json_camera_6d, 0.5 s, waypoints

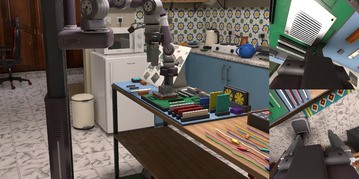R 75 -119 1401, 1 97 24, 13 23 -96, 94. L 194 -8 1898, 2 97 24, -69 -16 71, 13. Base. Camera 512, -1 -97 -24
{"right": {"position": [0.075, -0.119, 1.401], "rotation": [0.991, -0.041, 0.124, 0.130, 0.234, -0.963], "gripper": 0.094}, "left": {"position": [0.194, -0.008, 1.898], "rotation": [-0.724, 0.177, -0.667, -0.690, -0.161, 0.706], "gripper": 0.013}, "base": [0.000, 0.000, 0.000]}

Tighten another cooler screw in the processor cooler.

{"right": {"position": [0.075, -0.119, 1.401], "rotation": [0.991, -0.042, 0.123, 0.130, 0.233, -0.964], "gripper": 0.094}, "left": {"position": [0.194, -0.007, 1.899], "rotation": [0.320, 0.221, -0.921, -0.947, 0.098, -0.305], "gripper": 0.013}, "base": [0.000, 0.000, 0.000]}
